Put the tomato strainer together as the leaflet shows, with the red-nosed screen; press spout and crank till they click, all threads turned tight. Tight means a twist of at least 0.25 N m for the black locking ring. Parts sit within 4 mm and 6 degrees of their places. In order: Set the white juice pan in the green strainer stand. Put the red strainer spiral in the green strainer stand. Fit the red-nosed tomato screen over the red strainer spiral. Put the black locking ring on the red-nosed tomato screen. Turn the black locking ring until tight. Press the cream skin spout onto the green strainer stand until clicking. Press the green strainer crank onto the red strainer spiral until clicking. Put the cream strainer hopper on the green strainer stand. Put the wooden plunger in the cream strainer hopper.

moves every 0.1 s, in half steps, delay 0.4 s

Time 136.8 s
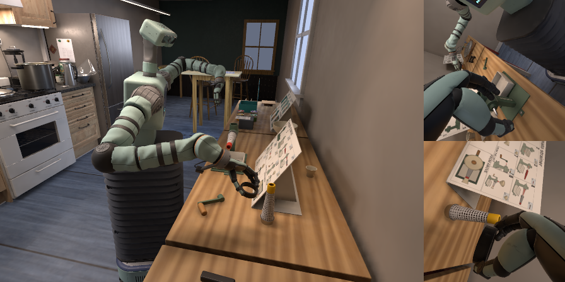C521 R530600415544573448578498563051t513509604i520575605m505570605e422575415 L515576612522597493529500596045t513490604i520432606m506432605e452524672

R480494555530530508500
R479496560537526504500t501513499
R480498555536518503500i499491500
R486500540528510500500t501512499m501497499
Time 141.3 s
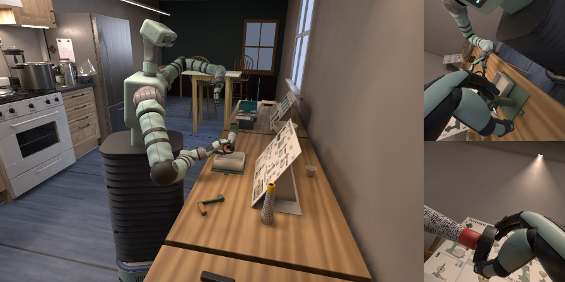C521 R522610513585537537546413481051t513509604i519575605m505570605e461595429 L515576613522597493529500596045t513490604i520432606m506432605e452524672

R511492560t501521496i498486499m500493498e526530554
R510492563t501522496i498485499m500492498e525526557
R510492563t501521497e523524558
R508492555t501517498i499489500m501494499e521518553
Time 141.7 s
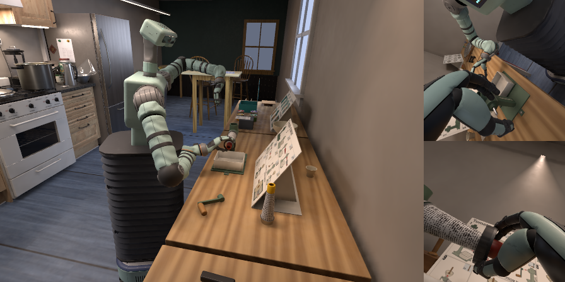C521 R524609521586538534546413481052t513508605i520575605m506570605e465602438 L515576613522597493529500596045t513490604i520432606m506432605e452524672

R507494544t501513499i499491500m501496500e517514543
R505494534t501510500i499493500m501498500
R504494523t501507500i499494500m501499500
R501496511t501507500i499495500
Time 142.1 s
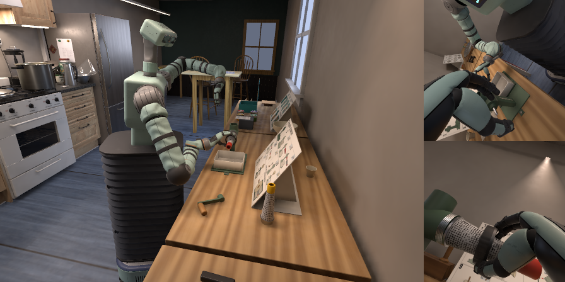C521 R527608537586538534546413481051t513509604i519574605m505570605e470608451 L515577613522597493529500596045t513490604i520432606m506432605e452524672

Rt502510499i499492500m500498499
R497496499t502518498i499488500m500495499
Rt502525496i498484499m500491498
Rt502523496i498485499
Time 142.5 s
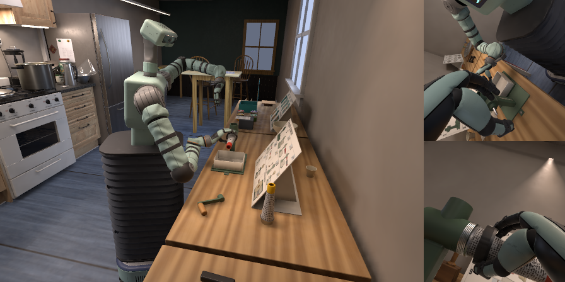C521 R529607544586538534546413481052t513508605i520575605m506570605e473611459 L515577613522597493529500596045t513490604i520432606m506432605e452524672

Rt502522496i498486499m500492498
R498498497t502520497i499488500m500493499
Rt501517498i499490500m500494499
R498498497t501513499i499491500m501496500
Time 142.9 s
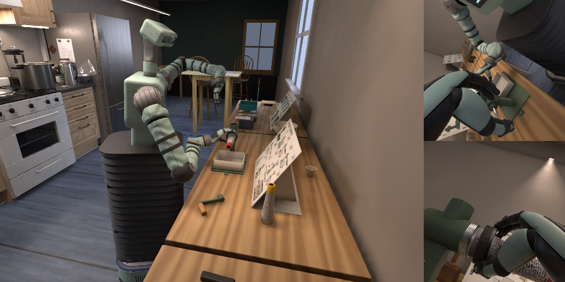C521 R529607545586538534546413481051t513509605i520574605m506570605e473611460 L515577613522597493529500596045t513490604i520432606m506432605e452524672

Rt501510499i499493500m501497500
Rt501508500m501498500
Ri499494500
Rt501510499i499491500
R499496503499498498500t501514499i498489500m500496499
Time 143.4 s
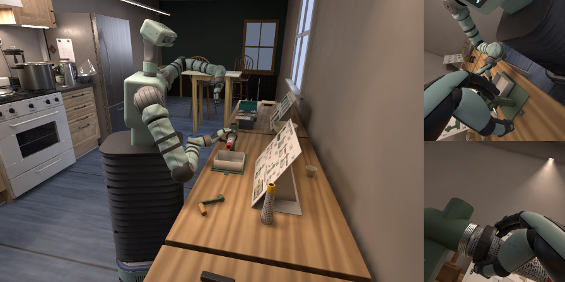C521 R529607544586538534546413481051t513509605i520575605m505570605e473611459 L515577613522597493529500596045t513490604i520432606m506432605e452524672

R502496508499496498500t502521496i498486499m500493498
R503496510500494500500
R502496512t502521497
R502498512500498500500t501518498i499490500m500495499
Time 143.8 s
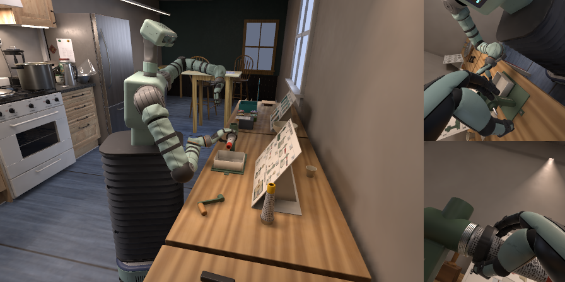C521 R529607544586538534546413481052t513508605i520575605m506570605e473611459 L515577613522597493529500596045t513490604i520432606m506432605e452524672

R502498512t501513499i499492500m500497500
R500496512t501510500i499494500m500499500
R499496507t501508500i499495500m501500500
Rt501507500m502501500
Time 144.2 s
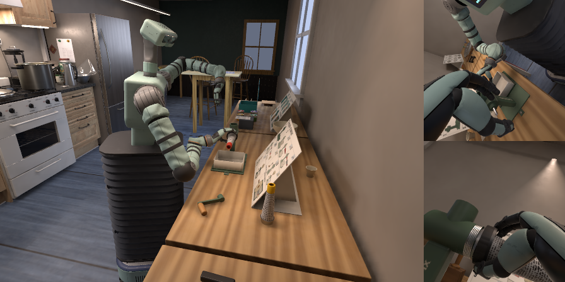C521 R530607547585538537546413483051t513508604i519574605m506569605e475611460 L515577613522597493529500596045t513490604i520432606m506432605e452524672

Rt502510499i500493500m502500500
Rt502517498i499490500m501497500
Rt502522497i499487500m501494499
R500496504501500506500t502520497m501495499
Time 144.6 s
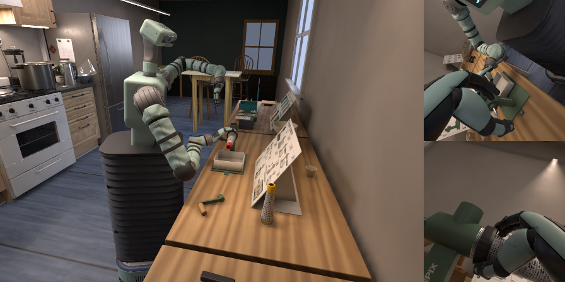C521 R530607549585538537546413483052t513508605i519574605m504569605e475611462 L515576612522597493529500596045t513490604i520432606m506432605e452524672

R502494503504500523500t502518498i499489500e502500503
R504492503508498543500t502517499i499490500m502496500
R505492502514500566500t502515499m502497500e487514519
R505492502515500572500i499491500e485518531
R504492503513498559500t502518498i499490500m501497500e489516534
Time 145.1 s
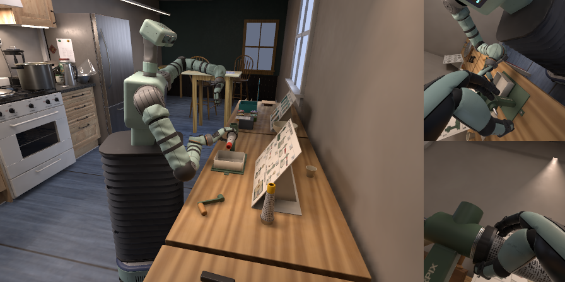C521 R530607549584539537548414482051t512508604i519574605m504569605e475611463 L515576612522597493529500596045t513490604i520432606m506432605e452524672

R502494503509498541500t502520497i499489499m501496499
R500496504504498519500t502521497m501495499
Rt502520497
Rt502518498i499490500m501496500
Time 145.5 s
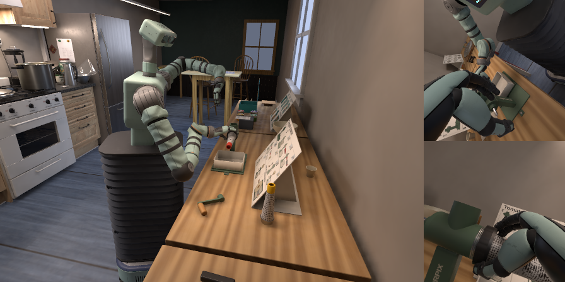C521 R530607549560568542579445475051t513508605i519574605m505569605e472614466 L515576612522597493529500596045t513490604i520432606m506432605e452524672

Rt501514499i499492500m502497500
R499496503t501509499i500495500m501498500
R498496501501498497500t500501500i500499500m500499500
R499498498499498494500t500499500i500501500m500501500
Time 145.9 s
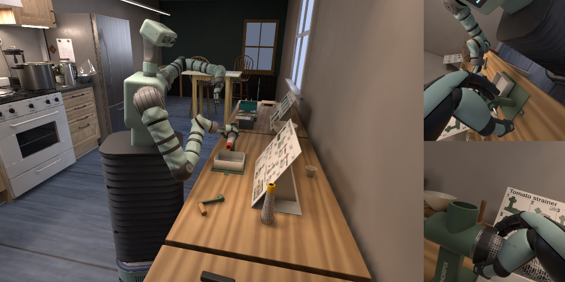C521 R530607549547576545588461474051t513508605i519574605m505569605e471616470 L515576612522597493529500596045t513490604i520432606m506432605e452524672

R497498499497500490500t500499500i500501500m500502500
R497498499498498488500t500499500i500502500m500503500
R497498499498494480500t500498500i500503500m501504500
R496498497499490470500t500492500i500507500m501511500
R496498497500488459500t500491500m502513500e518474451
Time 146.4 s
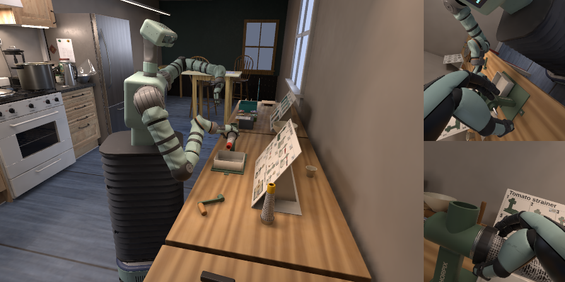C521 R530607549548575545588459474053t513506604i519575605m504569605e471615469 L515577613522597493529500596045t513490604i520432606m506432605e452524672

R496500497499484453500t500494500i501502500
R496500497499482450500m501503500
R497500499500484452500m500499500e517476470
R496500500499488462500
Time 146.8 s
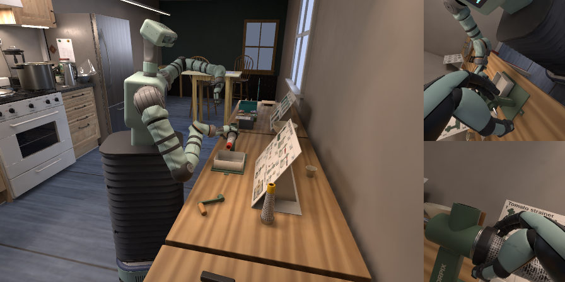C521 R530607549558567546581446478061t513504605i519579605m504574605e472613464 L515577613522597493529500596045t513490604i520432606m506432605e452524672

R497500499500492475500
R499498498500494488500
hold
hold
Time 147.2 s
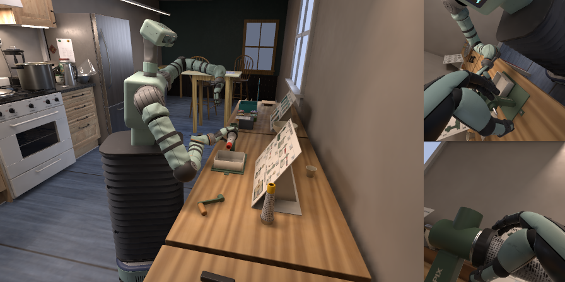C521 R530606549574541554555417488072t513497605i520581605m505582605e476608455 L515577613522597493529500596045t513490604i520432606m506432605e452524672

Rt500504500i500495500m500495500
Rt500510500i500494500m500489500
Rt500510500i500494500m500494500
Rt500504500i500494500m500495500
Rt500503500i500497500
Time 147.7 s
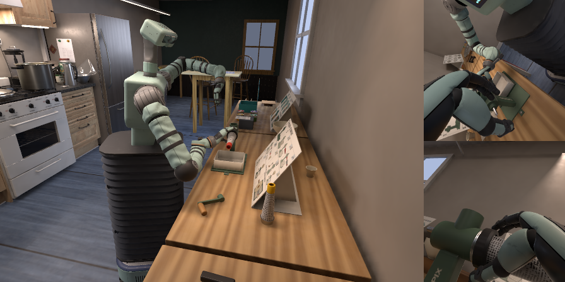C521 R530606549575535556548413490072t513497605i520581605m505582605e477606453 L515577613522597493529500596045t513490604i520432606m506432605e452524672

Rt501522498i499490500m500489499
Rt503539492i498482499m500482497
Rt504546486i498478497m500479494
R499496498501502506500t503543487m500480495
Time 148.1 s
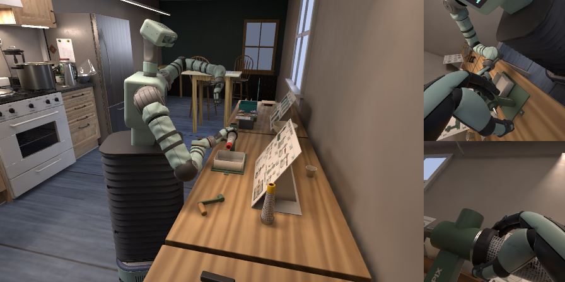C521 R530606549575535556548413490057t513504605i520574605m505573605e477606453 L515577613522597493529500596045t513490604i520432606m506432605e452524672

R502494499507502524500t503542488m500479495
R504492500511500544500t502537491i499481498m499482496e499502503
R506490499514500566500t502530494i499485499m500486497e506500506
R509490500517500582500t501522497i499490499m500490498e508502514
R509492500519500586500t501516499i499494500m500494500e514500520
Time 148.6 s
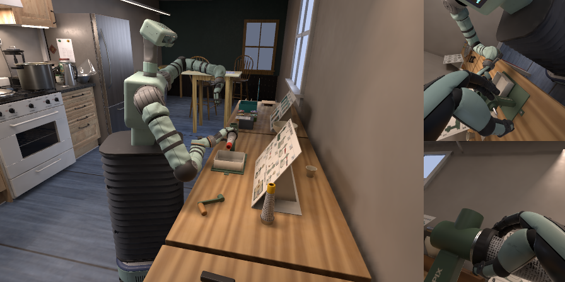C521 R530606549575536556550414489052t513507605i520572605m505571605e477606454 L515576613522597493529500596045t513490604i520432606m506432605e452524672

R509494500519500586500t501512499i499496500m500496500e523496524
R509496500519500586500t501509500i499497500m500497500e533490525
R508498498519500586500t501514499i499495500m500495499e540482521
R508498498519498586500t501522498i499491500m500491499e543474515
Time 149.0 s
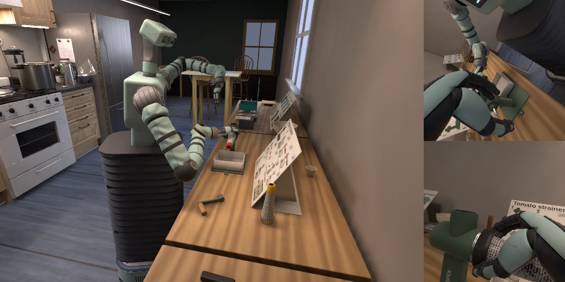C521 R530606549551561561584449481053t513505605i521571605m505571605e477607455 L515576613522597493529500596045t513490604i520432606m506432605e452524672

R508500498520498588500t502532494i499486499m500486497e544466509
R508502498518500589500t502534493i499484498m500484496e544462505
R506502499517500587500t502533494m500485497e541464507
R506504499519500586500t501529495i499486499m500486498
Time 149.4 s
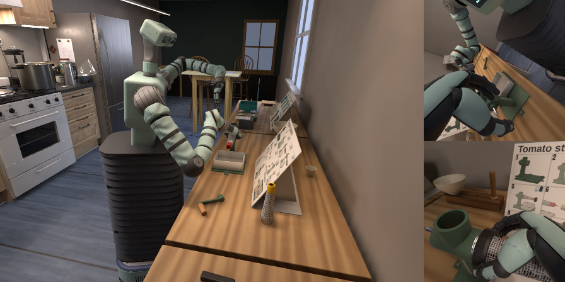C521 R531606549506570571597514478055t513505604i520572605m505571605e483605460 L515577613522597493529500596045t513490604i520432606m506432605e452524672

R503504498520500588500t501525496i499488499m500488498
R502504499519500586500t501521498i499491500m500490499e524482518
R502504499516500578500t501516499i499492500m500492499
R499502498514500561500t501511499i499494500m500494499
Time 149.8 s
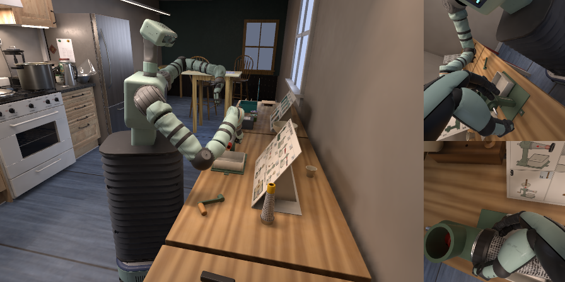C521 R531606549461543581560579487053t513506605i520572605m505571605e492598461 L515577613522597493529500596045t513490604i520432606m506432605e452524672

R499500498509500541500t501508500i499495500m500495499
R499498498504500519500t501512500i499492500m500492499
Rt501520498i499488500m500488498
Rt502531494i498482498m500482496
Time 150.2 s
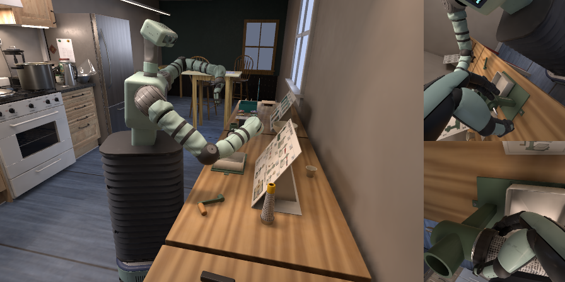C521 R531607549446505584507600498054t513506605i520573605m505572605e497593464 L515577613522597493529500596045t513490604i520432606m506432605e452524672

Rt503540489i498477497m500478494
Rt502525496i499486499m500486497
R496498497500502496500t500504500i500498500m500498500
R496498497499502494500t500498500i500501500m500501500
R496496497498500492500t500498500i500502500m500502500
R497494499497500483500t499498500i500503500m500503500
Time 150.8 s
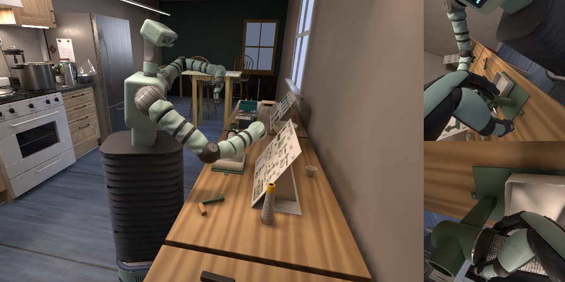C521 R532607549446492584489599502053t513508605i520573605m505573605e498592466 L515576613522597493529500596045t513490604i520432606m506432605e452524672

R497494499493500467500t499498500i500503500m500503500e494506497
R496492497488500450500t500495500i500506500m500506500
R495490498484500426500t500495500i500503500m500504500
R495488498481500410500e478518485
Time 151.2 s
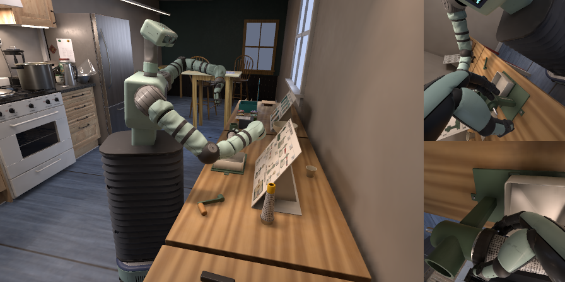C521 R531607549447494585492600502056t513505605i521574605m505574605e498593465 L515577613522597493529500596045t513490604i520432606m506432605e452524672

R493488499478500404500e471528493
R489490501478500404500e467534498
R490492503478500404500e460540502
R490492503478500404500e453542501
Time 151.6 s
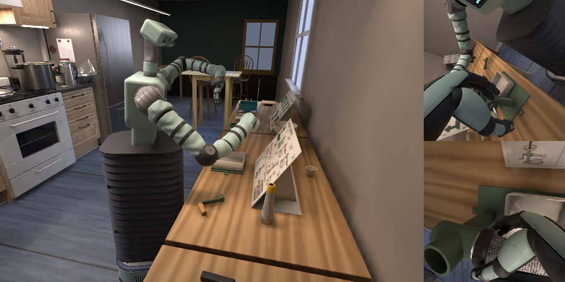C521 R531607549450523584532594493067t513500605i521580605m505579605e495594461 L515577613522597493529500596045t513490604i520432606m506432605e452524672

R488494502478500404500e449538495
R487498501481502405500e452530484
R487502501480502403500e458520475
R487504501478500404500e468510477
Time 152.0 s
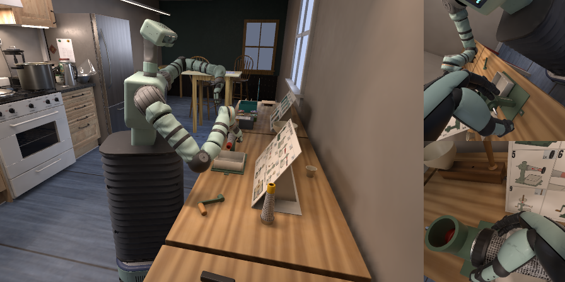C521 R531606549478560577582554482068t513499605i521579605m505580605e488601460 L515577613522597493529500596045t513490604i520432606m506432605e452524672

R489506501478500404500e479504480
R489508501479498411500e490500487
R489510501485498428500e499498494
R494508501490498453500
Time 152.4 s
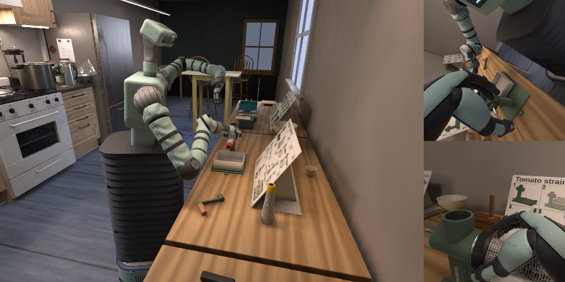C521 R531605549536568564593472478069t513499605i521579605m505580605e478607457 L515577613522597493529500596045t513490604i520432606m506432605e452524672

R498504501495498480500
hold
hold
Rt500501500i499498500m501498500
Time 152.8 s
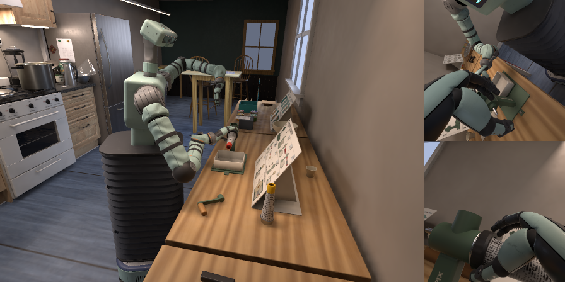C521 R530606549572541556556418487069t513499605i521579605m505580605e475608454 L515577613522597493529500596045t513490604i520432606m506432605e452524672

Rt500506500i499495500m501495500
Rt500509500m500495500
Rt500504500i500495500m500495500
Ri500495500m500495500
Rt500502500i500499500m500499500
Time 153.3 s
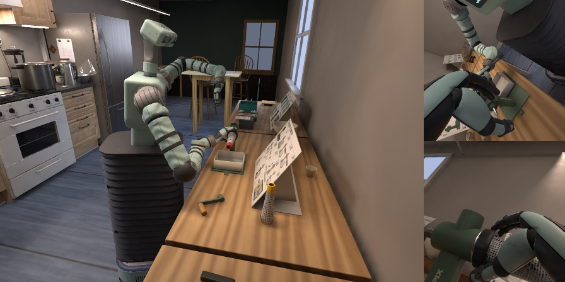C521 R530606550575535556549413489068t513499605i520579605m505580605e476607454 L515576613522597493529500596045t513490604i520432606m506432605e452524672

Rt501519499i500492500m500493499
Rt502536493i499484499m499485497
Rt504546486i498477497m499479494
R499494498504502516500
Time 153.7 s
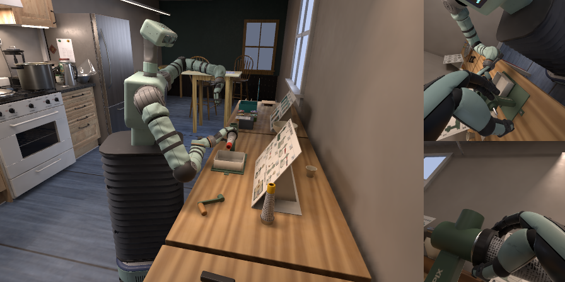C521 R530606550575535556549413489057t513504605i520573605m506573605e476607454 L515577613522597493529500596045t513490604i520432606m506432605e452524672

R503492496510502538500t503543486i498476496m500478494
R506490494515500563500t503539489i499479497m500481496e497502504
R509490495519500586500t502532493i499483498m500485497e507500512
R511492496522500596500t500524496i498488499m500490498e516502523
R511494496523500597500t500517498i498492499m501494499e525498532
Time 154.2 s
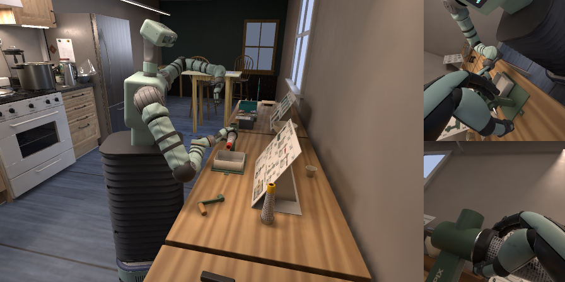C521 R530606550574537556551414489052t513507605i520572605m505572605e475608454 L515577613522597493529500596045t513490604i520432606m506432605e452524672

R509498495521500598500t499512499i499495500m501496500e536492535
R509500495521500598500t499509500i499496500m500497500e544482530
R509500495521500598500t499507500i499496500m500497500e552470519
R507502496521500598500t499511500i499494500m500495500
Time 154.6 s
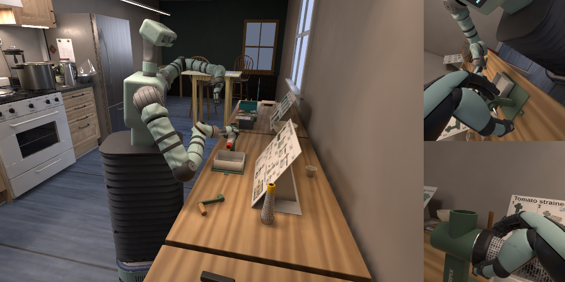C521 R530606550541565564591464479053t513506605i521571605m505571605e476608457 L515576613522597493529500596045t513490604i520432606m506432605e452524672

R507504496522500600500t499519499i499490500m500492499
R505504497522498600500t500530495i499485499m499486498
R503506496521498598500t501537491i498482498m499483496e535470513
R501506497520500597500i498481498
